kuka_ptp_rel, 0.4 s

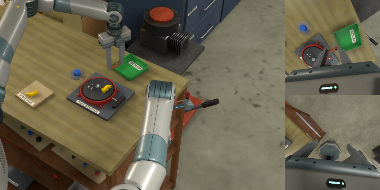R joints 107 13 -88 86 -74 97 -106, 602 12 262, 0 0 -100, 0 -100 0, 128. L joints -47 106 35 88 102 -77 120, 521 638 91, -1 -1 -100, 92 40 -2, 46. Torso joints 686. Base. Camera 436 -829 1382, 10 70 -71, 99 -13 1

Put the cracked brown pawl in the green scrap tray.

R: PTP_REL {A1 0.09, A2 0.04, A3 0.05, A4 0.16, A5 0.05, A6 0.02, A7 0.13}
L: PTP_REL {A1 -10.92, A2 9.97, A3 -4.52, A4 -17.52, A5 14.28, A6 8.61, A7 -16.35}
L: GRIP(36.0)
